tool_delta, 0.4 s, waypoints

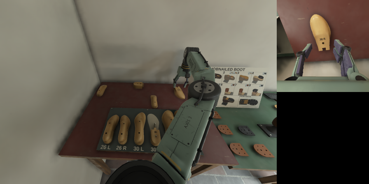R 325 444 599, 0 100 0, -99 0 12, 67. Base. Camera 1351, 0 65 76, 100 0 0

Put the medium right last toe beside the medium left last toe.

R499501546
